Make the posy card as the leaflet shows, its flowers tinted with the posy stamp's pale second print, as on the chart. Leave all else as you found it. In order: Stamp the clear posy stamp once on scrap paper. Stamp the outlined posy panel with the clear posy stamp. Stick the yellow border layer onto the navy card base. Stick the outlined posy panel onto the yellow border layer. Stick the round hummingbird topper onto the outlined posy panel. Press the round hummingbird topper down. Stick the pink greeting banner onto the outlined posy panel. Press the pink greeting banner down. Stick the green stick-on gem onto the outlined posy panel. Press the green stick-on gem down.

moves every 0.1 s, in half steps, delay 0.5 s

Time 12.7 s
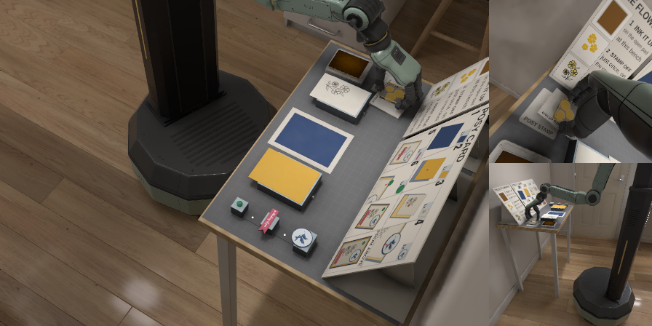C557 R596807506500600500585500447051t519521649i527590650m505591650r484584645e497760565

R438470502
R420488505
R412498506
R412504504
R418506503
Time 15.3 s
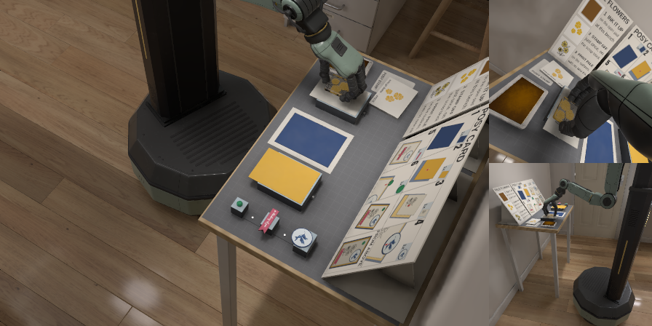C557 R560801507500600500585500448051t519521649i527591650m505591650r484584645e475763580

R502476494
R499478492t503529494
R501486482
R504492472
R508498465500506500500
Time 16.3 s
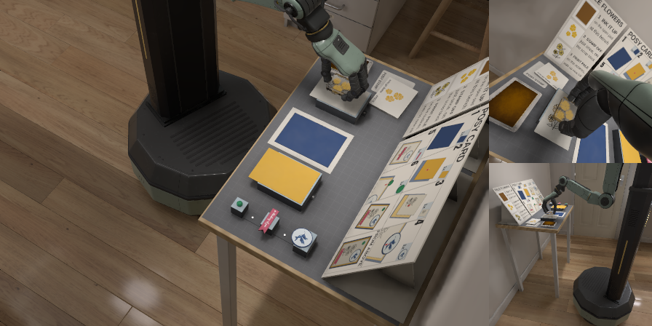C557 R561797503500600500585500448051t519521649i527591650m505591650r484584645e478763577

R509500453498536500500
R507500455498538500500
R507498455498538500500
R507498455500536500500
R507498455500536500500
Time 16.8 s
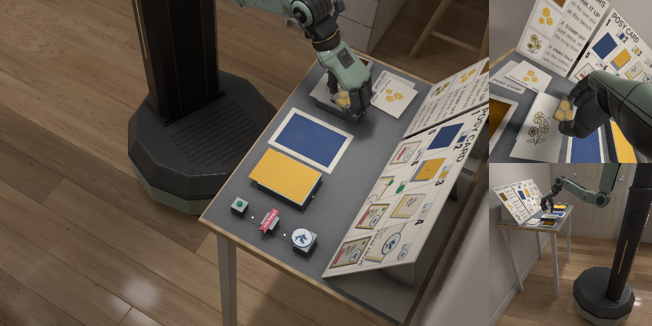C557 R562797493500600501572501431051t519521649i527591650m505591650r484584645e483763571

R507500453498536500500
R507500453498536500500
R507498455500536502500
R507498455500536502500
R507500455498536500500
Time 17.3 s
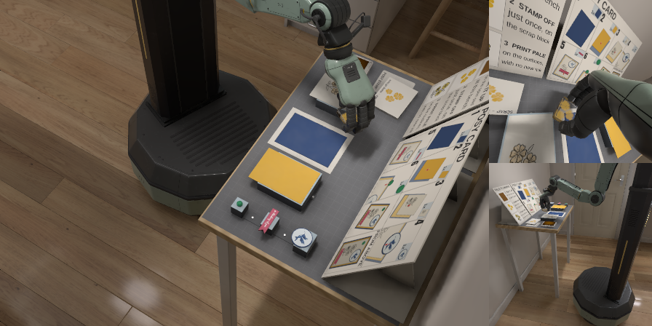C557 R565797479500600501540501408051t519521649i527591650m505591650r484584645e490761564

R507500455498536500500
R507500455498536500500
R505504460500536500500
R506510464500536500500
R504518474498532502500
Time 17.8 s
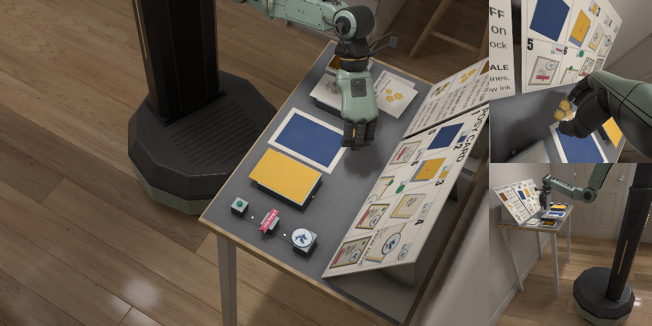C557 R567797466500600501506501400051t519521649i527591650m505591650r484584645e500757555

R503524484498526502500
R501528492500514500500
R500526498500504500500
R498524500
R500520500
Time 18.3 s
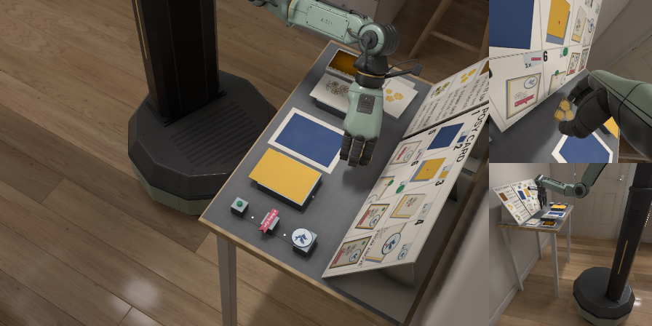C557 R568798455501600501471501404051t519521649i527591650m505591650r484584645e511750544

R500516500
R500514500
R500510500
R500506500
hold
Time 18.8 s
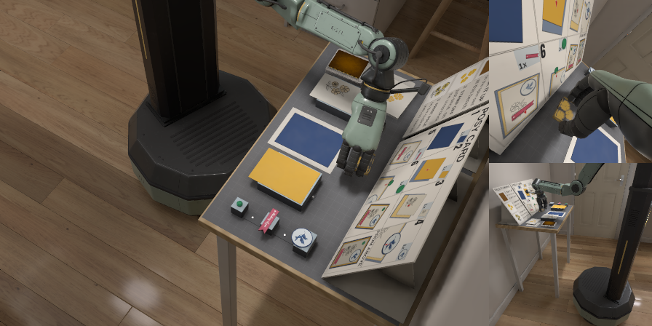C557 R569806452500600500459500409051t519521649i527591650m505591650r484584645e515747541

hold
Rt501522496i500487497m501492498
Rt500507499i500495499m500497499
Rt500499500i500501500m500501500
Rr500501500
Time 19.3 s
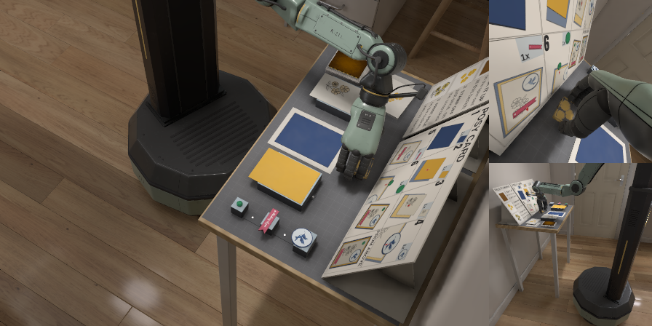C557 R569809452500600500459500409051t519521649i527591650m505591650r484584645e515747541

Ri500501500m500501500r500502500
Rt500499500i500501500m500501500
Rt500498500i500503500m500503500r500504500
Rt500494500i500506500m500506500r500508500
Rt500494500i500507500m500507500r500513500
Rt500496500i500504500m500504500r500511500
hold
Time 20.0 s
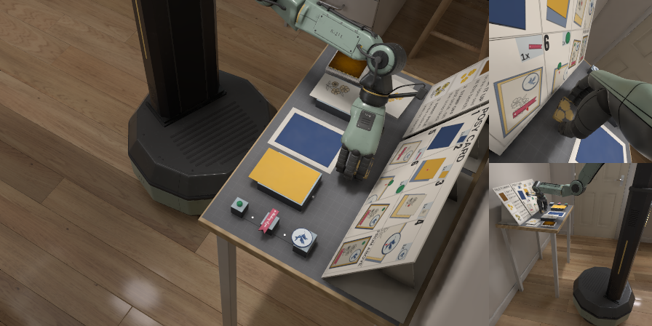C557 R569809452500600500460500409055t519518649i527593650m505593650r484585646e515747541

hold
R500498500
R500482500
R500464500
R500448500
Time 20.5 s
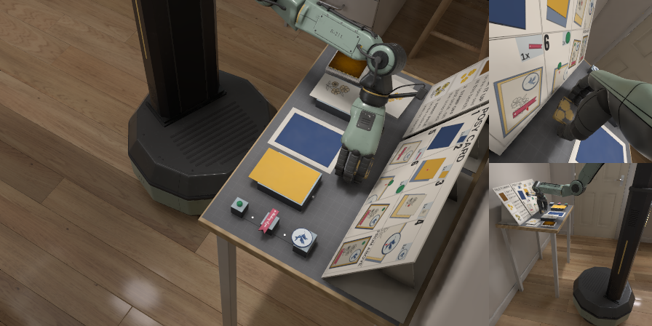C557 R569809452500600500460500409068t519512649i527600650m505600650r484599646e515747541

R500444500
R500462500
hold
hold
hold
hold
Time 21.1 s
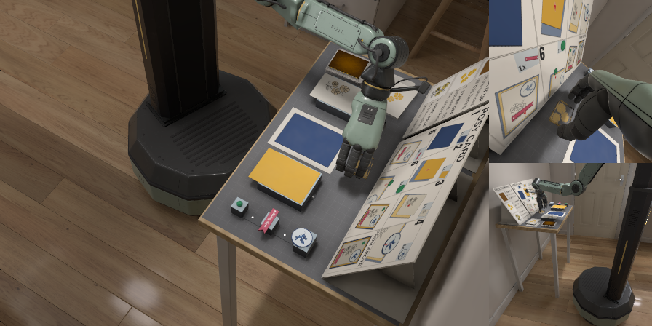C557 R569804452500600500460500409068t519512649i527600650m505600650r484600646e515747541

R496500504 B502500500
R493500511 B505500500
R491500515 B508500500
R489502517 B511500500
R487502519 B512500500
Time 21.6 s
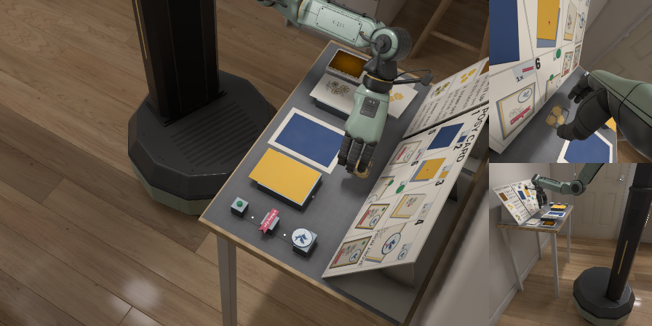C557 R569797452500600500460500409068t519512649i527600650m505600650r484600646e515747541

R487502519 B513500500
R485500519 B513500500
R487498519 B511500500
R491502515 B508500500
R495500508 B505500500
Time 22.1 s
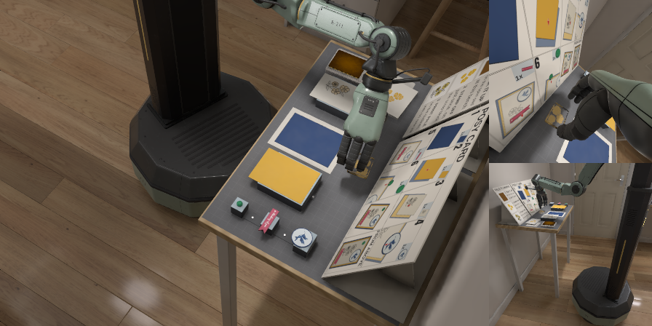C557 R569797452500600500460500409068t519512649i527600650m505600650r484600646e515749541

hold
hold
R494498500t500501500
R472490500498502498500t500497500i500503500m500503500r500503500
R444482500496504494500t500494500i500507500m500507500r500507500
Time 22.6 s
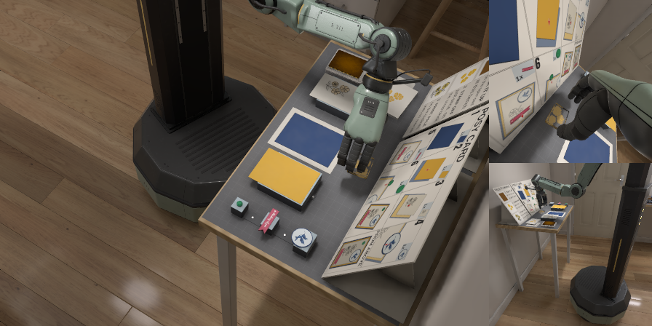C557 R569797452500600500460500409068t519512649i527600650m505600650r484600646e515752540

R420482499495506492500t500490500i500510500m500510500r500510500
R406486500496506494500t500489500i500511500m500511500r500511500
R402492498496506494500t500489500i500510500m500511500r500511500
R404496498496506494500t500489500i500510500m500511500r500510500
R404500498496506496500t500492500i500508500r500508500
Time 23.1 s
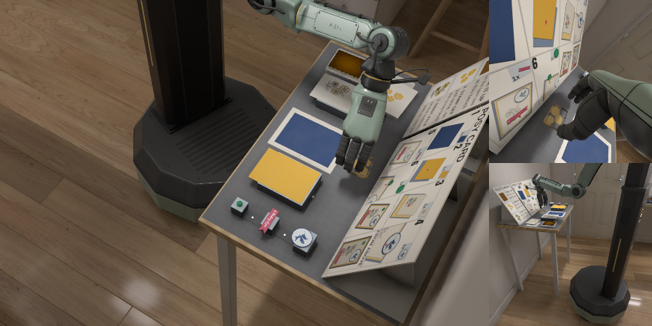C557 R566796452500600499459500409069t519512649i527600650m505600650r484601646e513753541

R402500498496506496500
R404504500496506494500
R410506500494506494500
R424510499494506496500
R438514500496506496500
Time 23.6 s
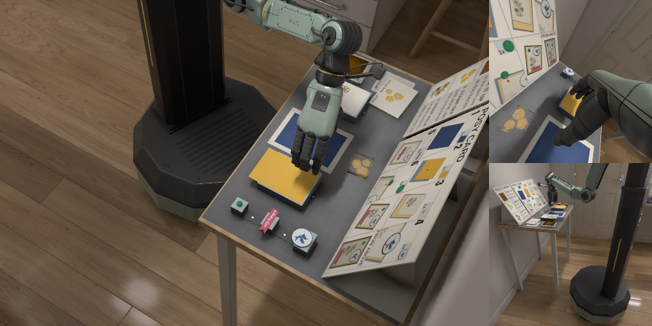C557 R542793451507600495454499411103t519495649i527617650m505617650r484618646e498760549

R454514501496506494500
R468514500494506496500
R484508501496504498500
hold
hold
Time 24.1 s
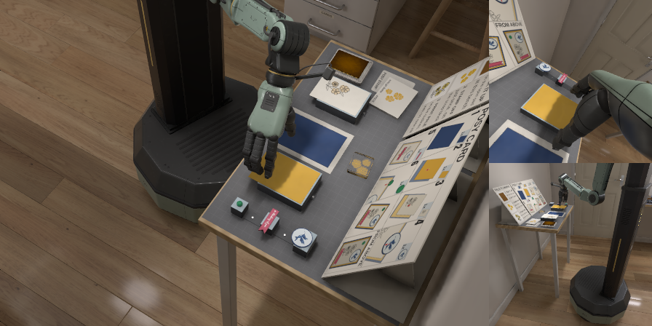C557 R519794451512599490450498413111t519491649i527622650m505621650r484622646e486763560

R500500498
hold
Ri499500500m500493500r500498500
Rt501498499i497502499m501467492r500477499
Rt500497499i494503498m502440467r501441480
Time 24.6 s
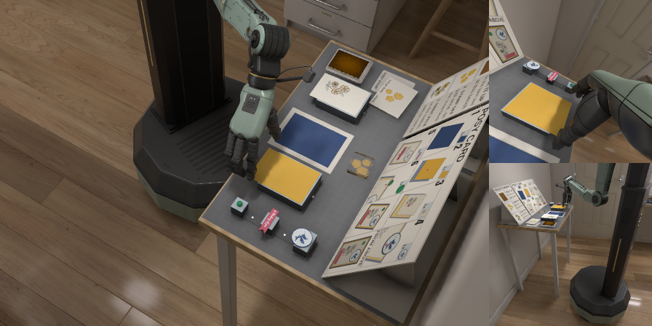C557 R510797451515598487446497416111t519491649i527622650m505621650r484622646e484763564

Rt500496499i494503498m503445449r502433451
Rm504470456r503457438
Rm502492478r501486457
Rm500497492r501499483
Rm500499493r500500496
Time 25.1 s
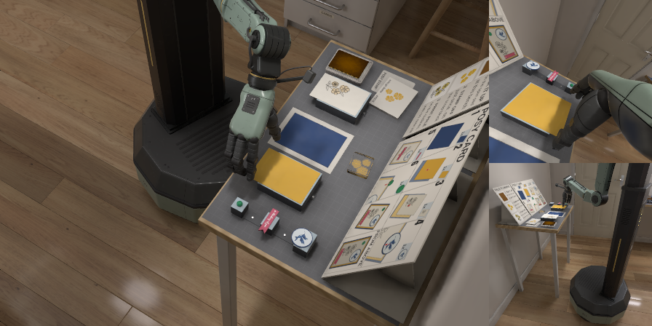C557 R510797450515598486446497416105t519491648i526622650m505608649r484615646e484763564

R500502500
R502512500r500500499
R502524498
R502532498
R500534500
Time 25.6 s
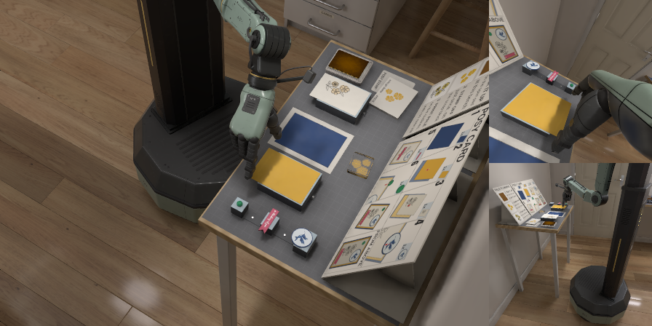C557 R510797450515598486446497416080t519487647i520620650m508553595r486548581e484763564

R500528500
R500520500
R500510500
hold
hold
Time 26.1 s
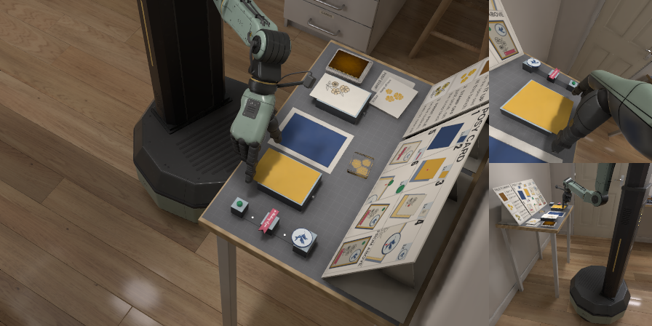C557 R510800450515598487446497416080t519487647i520620650m508552589r486548580e484763565

Rt500503501i499498500
Rt500507501i499495500
Rt501510501i500493499
Rt500510500i500501499
Rt500510500i500508498
Rt500510500
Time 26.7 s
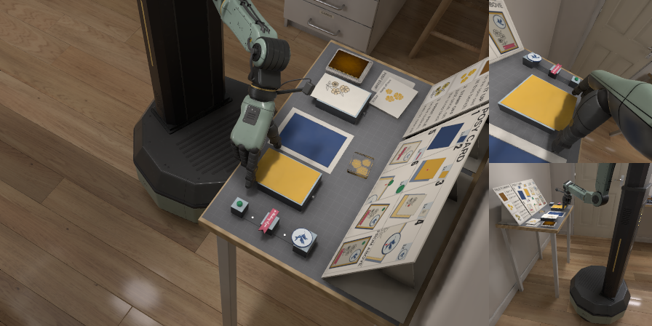C557 R510806450515598487446497416080t519487647i520620650m508552589r486548580e483763565

Rt500501500i500496500
Rt500502501i500488501m500500498r500500497
Rt500501500i500501500m500500501r500500499
Rt500509500i500502500m500500499
Rt501513500i501498501m500500497r500501497
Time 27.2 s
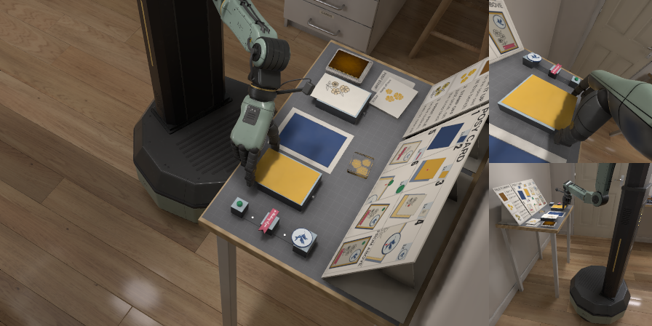C557 R510806450515598486446497416065t520499649i519614651m508552589r486548580e483763565

Rt500510500i500492502r500500496
R500498500t500509500i500490502m500500496
R500496500t500506500i500491501m500500496r500500497
R500488500i501493501m500500496r500500497
R500478500t500504500i500496500m500500496r500501497
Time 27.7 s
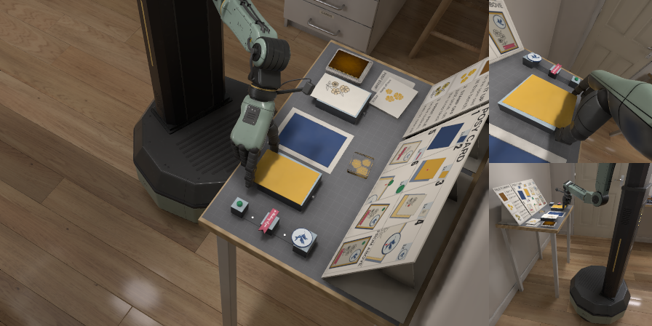C557 R510806450515598486446497416061t520505649i519619650m508552589r486548579e483763565

R505472508i500497500m500500496r500501497
R509478515t500491500i500507498m500500509r500500508
R507490512i500505498m500500510
Ri500501498r500499507
R500500500i500493500
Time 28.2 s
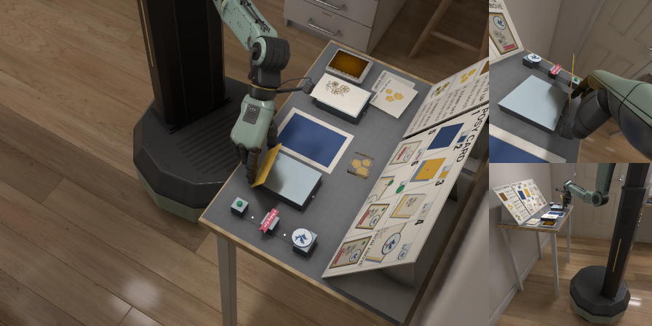C557 R510805450515598486446497416045t520516649i520608652m508552582r486549573e483763565

Ri500496500
Rt500502500i500499500
Rt500506500i500497500m500500498r500500498
Rt499500500i500499500m499500500r500501500
Ri500499500r500500501
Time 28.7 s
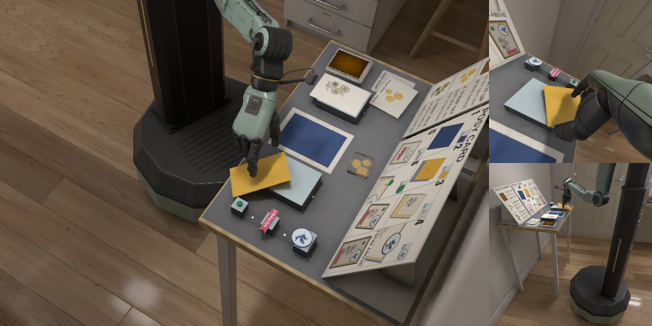C557 R511800452515598486446496416053t520510649i520611650m508552589r486549579e483763566

Rt500497500m500500501r500500501
hold
hold
hold
hold
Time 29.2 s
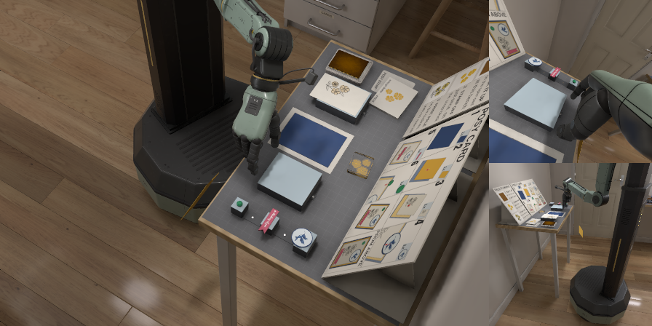C557 R511800452515598486446497416048t520512649i520604650m508552589r486548579e483763566

hold
B499500500
B493500500
B483500500
B473500500
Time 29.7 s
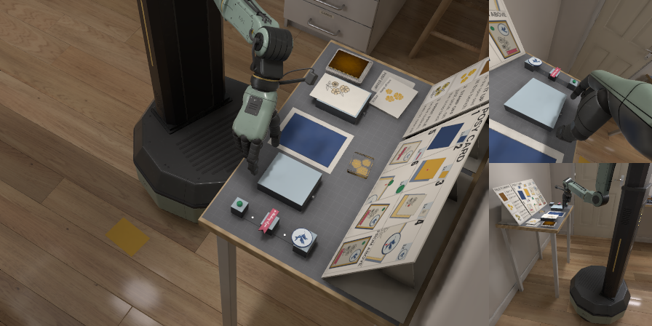C557 R511800452515598486446497416050t520509649i520604650m508552589r486548580e483763566

B464500499
B456500499
B449500499
B445500500
B443500499
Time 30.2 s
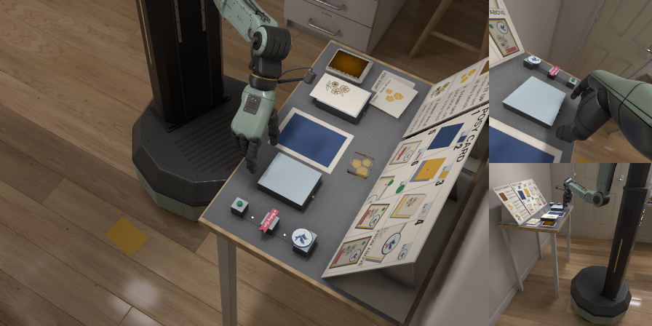C557 R510801454515598487446497416050t520509649i520604650m508552589r486548580e481763569

B442500499
B443500499
B447500500
B452500500
B459500499
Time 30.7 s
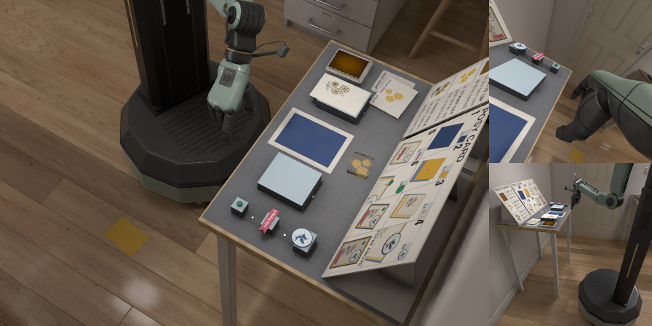C557 R495800475515598487446497416050t520509649i520604650m508552589r486548580e467763589

B467500499
B477500500
B487500500
hold
hold
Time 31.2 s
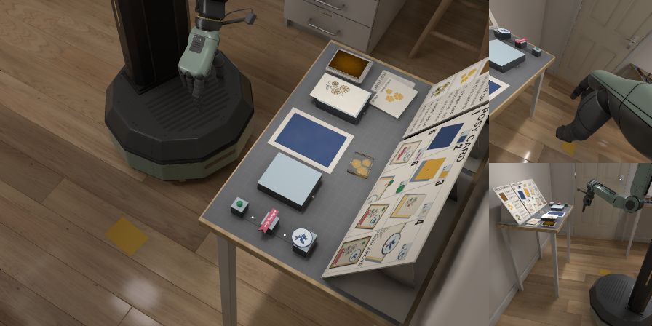C557 R477800500515598486446497416050t520509649i520604650m508552589r486548580e450763614

hold
hold
hold
hold
hold
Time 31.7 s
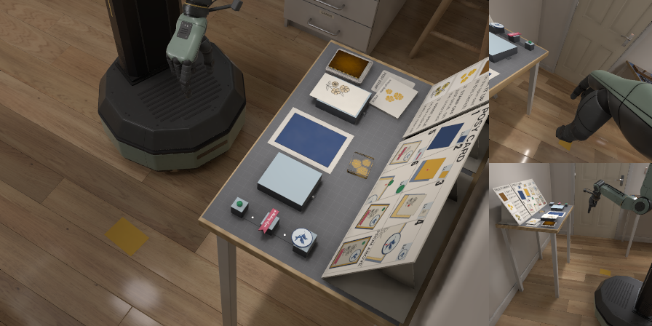C557 R471800509515598486446497416050t520509649i520604650m508552589r486548580e444763623

hold
Rt500498500i500502500
Rt500492501i500509501
Rt500484500i500512500
Rt500485499i500516498
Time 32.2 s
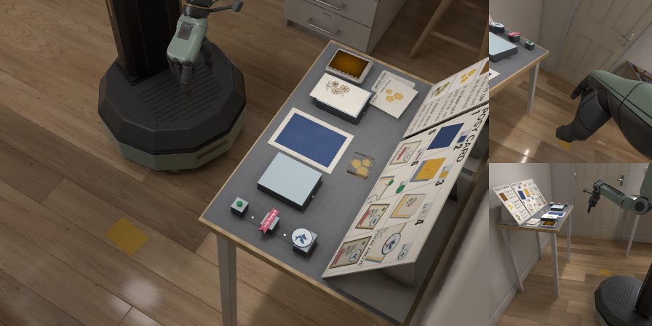C557 R471800509515598486446497416050t520509649i520604650m508552589r486548580e444763623

hold
Rt500493498
Rt500495499i500502499
Ri500501500
hold
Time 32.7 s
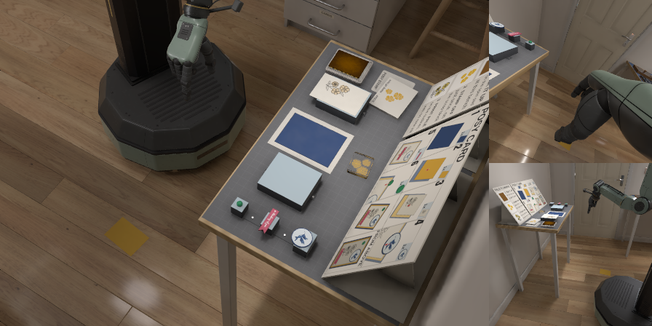C557 R471800509515598486446497416064t520500650i520613651m508552589r486548580e444763623

hold
R478510499502502502500t500505501i500494502
R452522499504504504500
R432532500504504504500t500504501
R422536499502504504500t500504501i500496501m500500499r500500499
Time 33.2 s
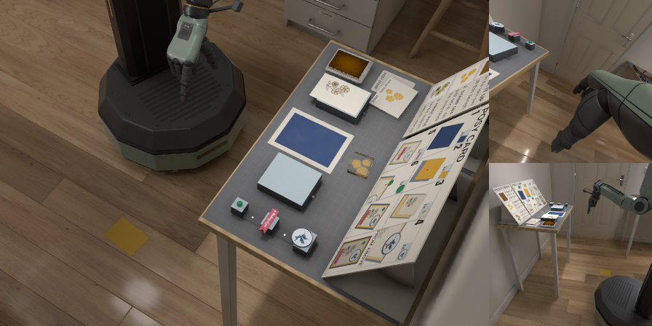C557 R471800509515598486446497416083t520487647i520625648m508552589r486548580e444763623

R416540500502504506500t500501500i500501500m500500501r501500500
R412542500504504506500t500503500i500499500m500501500r500500499
R412542500504504506500t500499500i500501500m500500501r500500501
R410540500502504506500
R412540500502504506500
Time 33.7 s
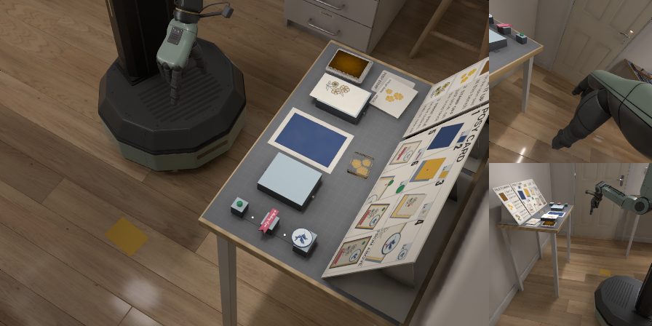C557 R462805509513599489444498417075t520492649i520620650m508552589r486548580e443763624

R412542500504504506500
R412542500504504506500
R412540500502504506500
R412540498502504506500
R412540498504506506500
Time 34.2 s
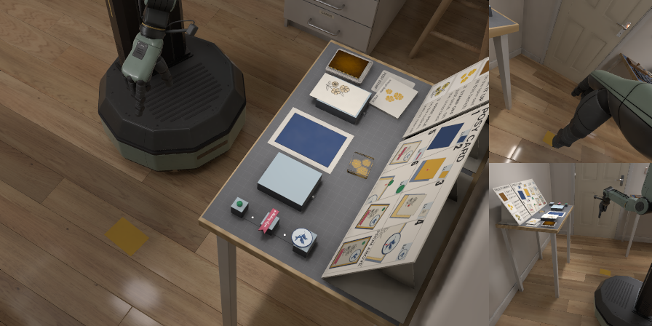C557 R438816508509599492442498419073t520493649i520617651m508553590r487548580e442763626

R416538498504506506500
R422536497502504506500
R436530500504504506500
R450522499504504506500
R472512498
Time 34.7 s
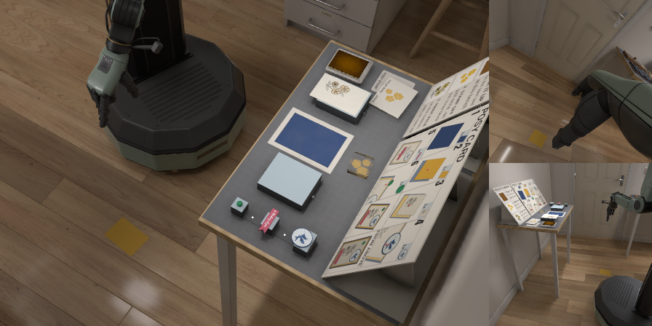C557 R413828508505600496439499421073t520493649i520618651m508552590r487548580e440763622

hold
hold
hold
R500500500
R500504500
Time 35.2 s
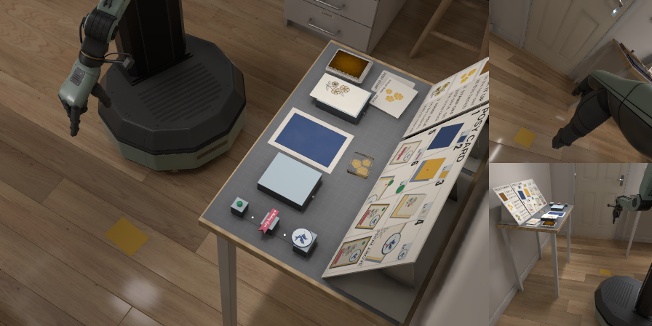C557 R393837508501600500436501423073t520493649i520618651m508552590r487548580e436762614

R500512500e500512500
R500520500e500522502
R500526502e500530502
R500532500e500536502
R500542500e500542500
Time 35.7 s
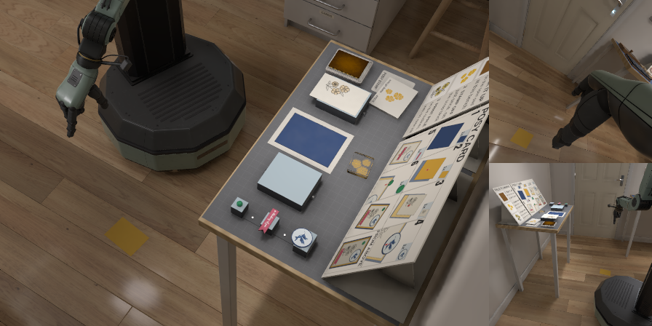C557 R392837508500600500436500424073t520493649i520618651m508552590r487548580e436762613

R500548500e500542498
R500552500e500540498
R500546500e500540498
R500540500e500540500
R500538500e500540500
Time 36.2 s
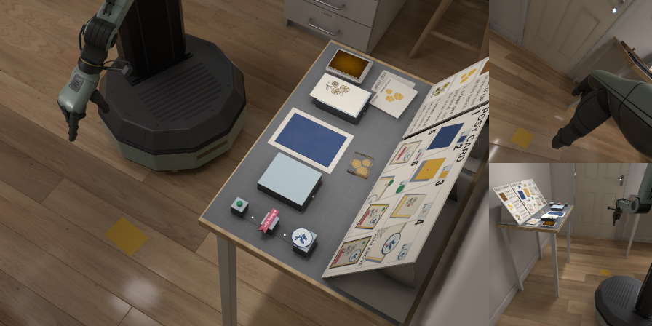C557 R392844508500600500436500424073t520493649i520618651m508552590r487548580e436768613

R500540500e500540500
R500542500e500540500
R500538500e500540500
R500540500e500540500
R500540500e500540500
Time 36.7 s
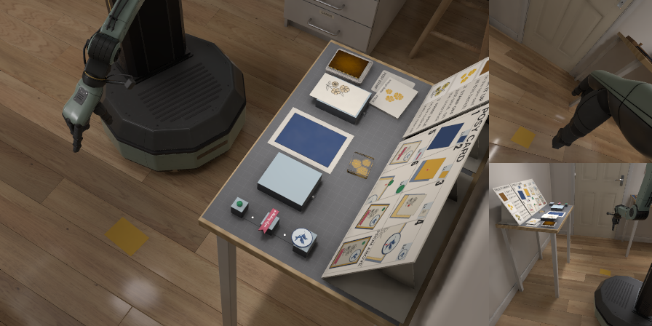C557 R392857508500600500436500424073t520493649i520618651m508552590r487548580e436780613

R500538500e500540502
R500536500e500540502
R500540500e500540500
R500540500e500540500
R500538500e500540502
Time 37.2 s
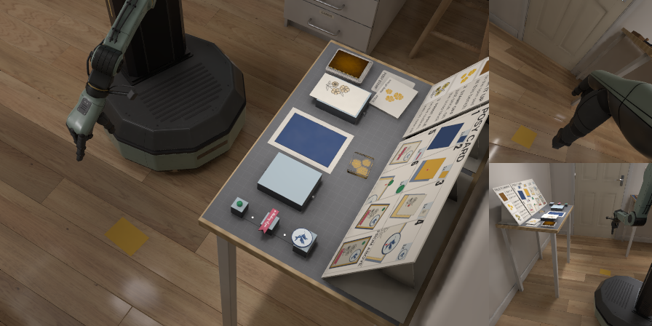C557 R392868508500600500436500424073t520493649i520618651m508552590r487548580e436791613

R500540500e500540500
R502540500e500540500
R500538500e500540502
R500540500e500540502
R500542500e500540500
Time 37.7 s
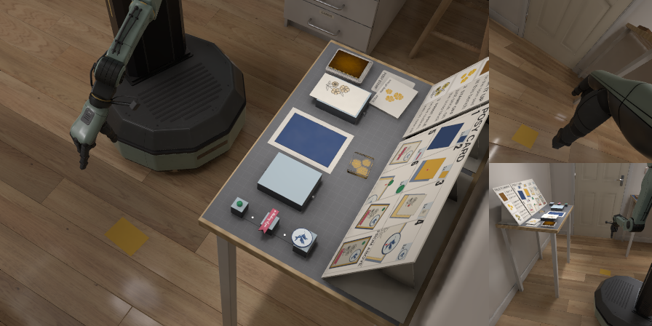C557 R392879508500600500436500424073t520493649i520618651m508552590r487548580e436802613

R500540500e500540500
R500538500e500540500
R500538500e500540502
R500540500e500540502
R500540500e500540502
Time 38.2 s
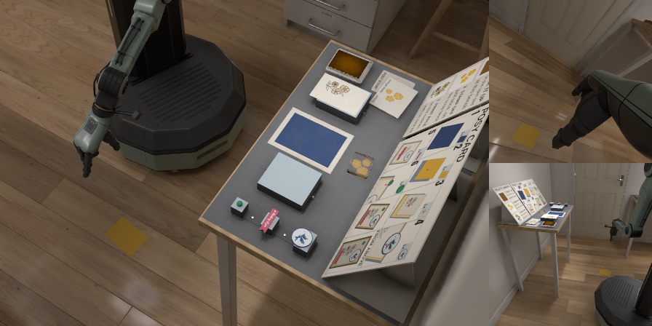C557 R392890508500600500436500424073t520493649i520618651m508552590r487548580e436813613

R500540500e500540502
R500540500e500540500
R500540500e500540502
R500534500e500542502
R500528500e502542504
